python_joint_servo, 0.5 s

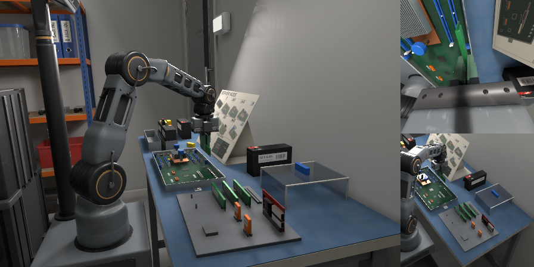R joints -35 17 96 0 67 124, 429 255 89, 0 -1 -100, 100 1 0, 5. Torso joints 402. Base. Camera 152 -783 362, 24 95 -21, 97 -25 -3
arm.servo_j([-0.605, 0.294, 1.677, -0.004, 1.178, 2.170])
arm.gripper.move(0.005)
torso.move(0.402)
base.move(0.000, 0.000, 0.000)

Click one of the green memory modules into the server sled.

arm.servo_j([-0.761, 0.446, 1.511, -0.002, 1.191, 2.316])
arm.gripper.move(0.000)
